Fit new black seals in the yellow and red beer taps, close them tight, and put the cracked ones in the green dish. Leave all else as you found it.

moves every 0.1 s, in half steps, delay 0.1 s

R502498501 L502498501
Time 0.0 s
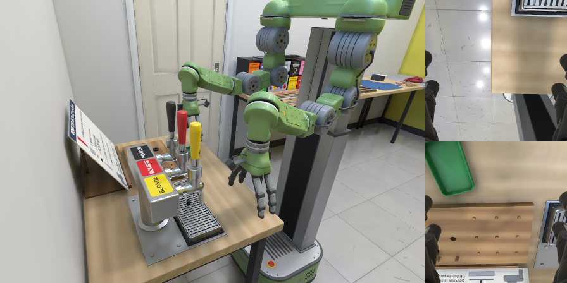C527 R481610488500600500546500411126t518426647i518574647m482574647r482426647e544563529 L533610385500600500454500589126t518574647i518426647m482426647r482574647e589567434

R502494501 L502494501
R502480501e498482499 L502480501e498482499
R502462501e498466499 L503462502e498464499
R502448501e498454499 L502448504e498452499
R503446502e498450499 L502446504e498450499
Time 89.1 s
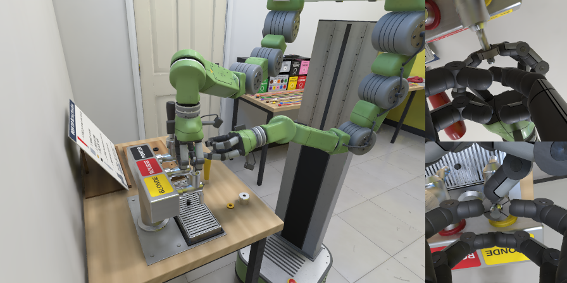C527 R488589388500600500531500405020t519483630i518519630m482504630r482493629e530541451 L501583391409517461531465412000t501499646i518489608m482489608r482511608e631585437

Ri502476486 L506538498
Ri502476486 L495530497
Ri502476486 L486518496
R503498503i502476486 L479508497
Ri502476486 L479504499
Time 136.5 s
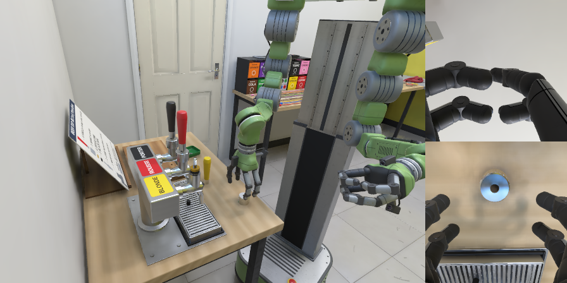C527 R533632423500600500546500411083t518447647i518546647m482546647r482451647e563571495 L575578347409516461532466412000t500500647i518489608m482489608r482511608e640585446

R500506503t500509500i500488500m500488500r500511500
R501506502t500509500i500495500m500495500r500511500
R501506502t500509500i500495500m500495500r500505500
R501506502t500509500i500497500m500497500r500505500
R500506503t500501499r500503499
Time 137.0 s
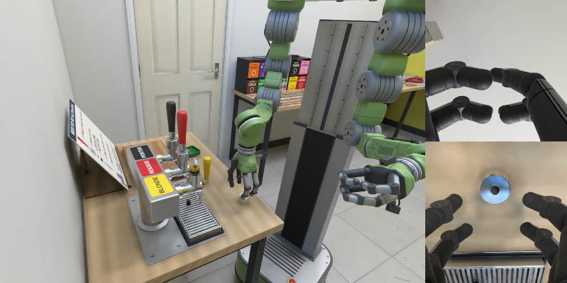C527 R533634424500600500546500411060t518459647i518535647m482535647r482465647e563571495 L575578347409516461532466412000t500500647i518489608m482489608r482511608e640585446

R498506501t500504499i500491498m500491498r500510498
R498506501t500505500i500499500m500499500r500501500
R500506503t500504499i500496499m500496499r500503499
R501506504t500503500i500503501m500503501r500497501
R501506502t500501500
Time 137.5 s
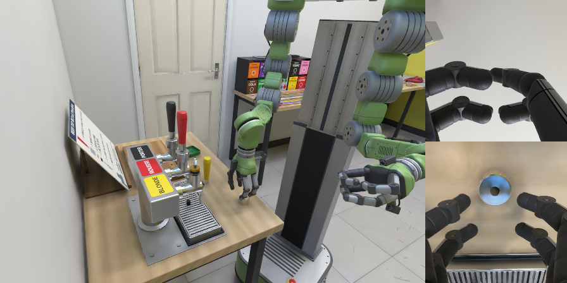C527 R533636423500600500546500411047t518467647i518530646m482530646r482470646e563572494 L575579347409516461532466412000t500500647i518489608m482489608r482511608e640585446

R501506502
R500506503
R500506503
R500506503
R501506502
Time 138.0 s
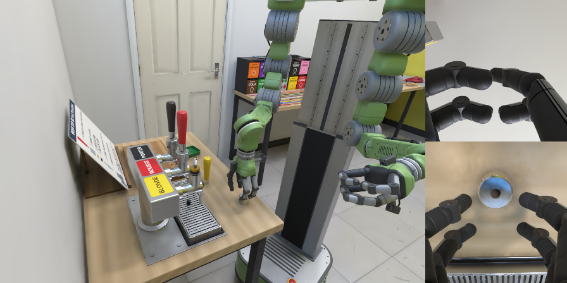C527 R533638424500600500546500411048t518468646i518531647m482531647r482469647e563572495 L575578347409516461532466412000t500500647i518489608m482489608r482511608e640585446

R501508502
R501510502
R500516503
R498522501
R498524501
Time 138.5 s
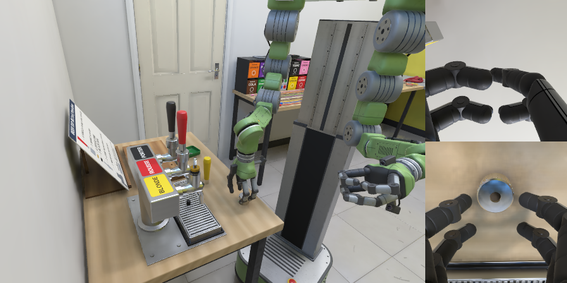C527 R533641424500600500546500411048t518468646i518532647m482531647r482469647e563573494 L575578347409516461532466412000t500500647i518489608m482489608r482511608e640585446

R501522502
R501512502
R503504503
hold
hold
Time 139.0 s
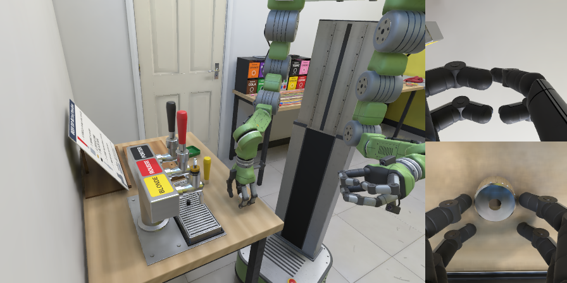C527 R533645424500600500546500411048t518468646i518532647m482531647r482469647e563574494 L575579347409516461532466412000t500500647i518489608m482489608r482511608e640585446

Rt500503500i500498500m500498500r500502500
Rt500506499i500491498m500491498r500509498
Rt500502500i500497500m500497500r500503500
Rt500505500i500494500m500494500r500506500
Rt500499501i500501501
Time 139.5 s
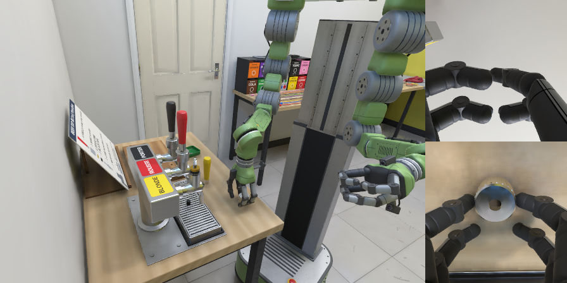C527 R533645424500600500546500411040t518472646i518527646m482527646r482473646e563574494 L575579347409516461532466412000t500500647i518489608m482489608r482511608e640585446

Rt500499500i500501500m500495500r500505500
Rm500495500r500505500
Rm500495500r500505500
Rt500507498i500490497m500492497r500508497
Rt500518495i500474491m500478491r500522491
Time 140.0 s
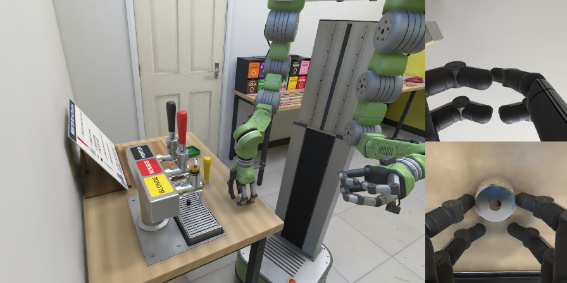C527 R533645424500600500546500411041t518471646i518528647m482519646r482481646e563574494 L575579347409516461532466412000t500500647i518489608m482489608r482511608e640585446

Rt500501500i500497500m500498500r500502500
Rt500511497i500483495m500490497r500510497
Rt500522492i500469487m500481490r500518490
Rt500528489i500461481m500472483r500528483
R500496503m500477485r500523485
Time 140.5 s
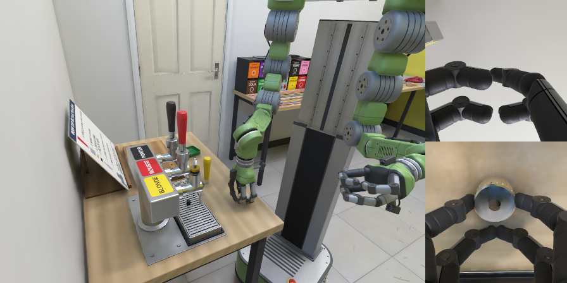C527 R533645424500600500546500411035t518474646i518525646m482505642r482494641e563574494 L575578347409516461532466412000t500500647i518489608m482489608r482511608e640585446

R500486503t500529488i500460481m500475485r500525485
R501472502
R503466503
R501464502
R501470502
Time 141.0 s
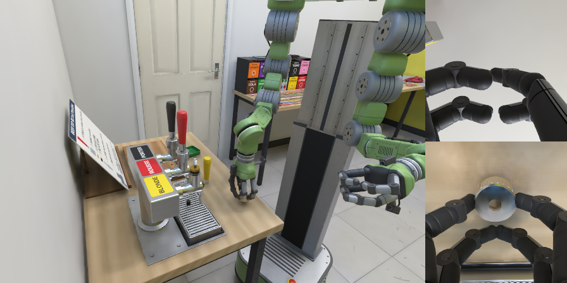C527 R533640424500600500546500411034t518475646i518525646m482505642r482495642e563573495 L575578347409516461532466412000t500500647i518489608m482489608r482511608e640585446

R501478502
R500490503
hold
hold
hold
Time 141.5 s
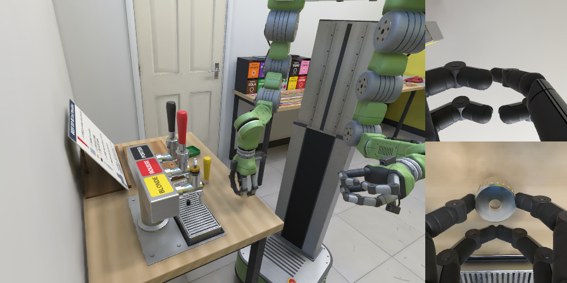C527 R533636424500600500546500411034t518475646i518525646m482505642r482495642e563572495 L575579347409516461532466412000t500500647i518489608m482489608r482511608e640585446

R503484497500484500500
R502466490500464500500
R502448480500442500500
R501436473500424500500
R501422463500406500500
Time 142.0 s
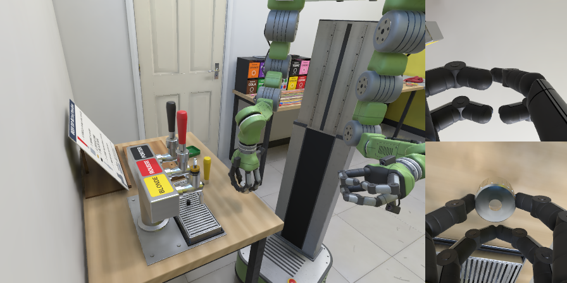C527 R533629421500600500570500429034t518475646i518525646m482505642r482495642e563570493 L575578347409516461532466412000t500500647i518489608m482489608r482511608e640585446

R498414457502392499500e486444455 Le500502500
R494410455502386499500e483436452 Le500504500
R491412455500384500500e483436452 Le500504500
R487414456500384500500e483436452 Le500504500
R485416457500386500500e482434453 Le499502498
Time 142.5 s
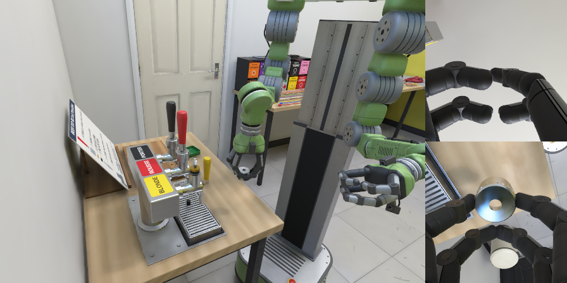C527 R531607409500600500598500518034t518475646i518525646m482505642r482495642e559557482 L575579347409516461532466412000t500500647i518489608m482489608r482511608e640586446

R480418460500386500500e480432454 Le499502498
R476420462500384500500e480430457 Le497500497
R471424465500384500500e478428458 Le502500496
R465424467500384500500e474438456
R457426468500384500500e470446455 Le500500500
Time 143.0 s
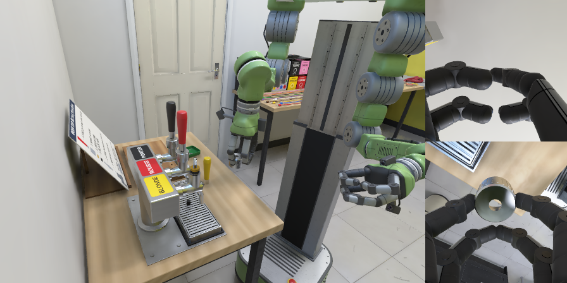C527 R525587399500600501536500593034t518475646i518525646m482505642r482495642e554539470 L575578347409516461532466412000t500500647i518489608m482489608r482511608e640586446

R450428469497384500500e466454453
R440434472497384500500e460458455
R430438475498386501500e454460455
R420456486498392501500e452466464
R418476498500402500500e451476476
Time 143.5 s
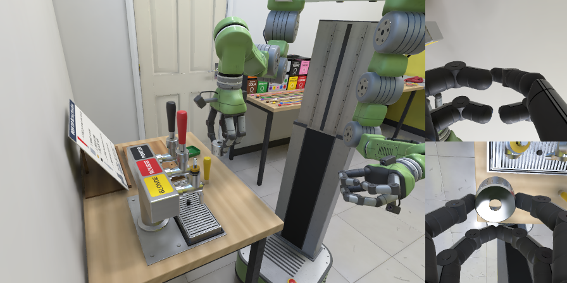C527 R510571391500600500440500580034t518475646i518525646m482505642r482495642e545527459 L575579347409516461532466412000t500500647i518489608m482489608r482511608e640586446

R424498512498416501500e460490492
R440514519498432501500e469498500
R461526519498454501500e482508507
R479530515498474501500e490516506
R492534509e495524504 Le500502497
